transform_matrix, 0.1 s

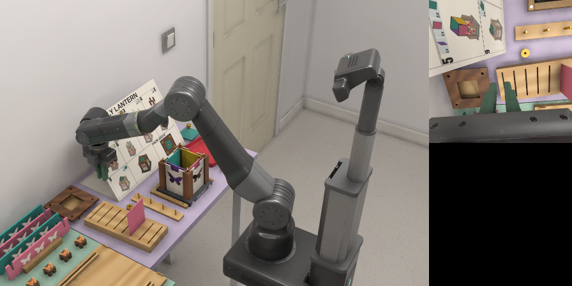R 650 119 147, 1 0 -100, -100 2 -1, 13. Base. Camera -444 1200 1378, 42 -69 -59, -85 -52 1
matrix: -0.015 -1.000 0.006 0.650 -1.000 0.015 0.002 0.119 -0.002 -0.006 -1.000 0.147; gripper: 0.013
base: 0.000 0.000 0.000

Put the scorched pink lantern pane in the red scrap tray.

matrix: -0.015 -1.000 0.002 0.612 -1.000 0.015 0.000 0.081 0.000 -0.002 -1.000 0.170
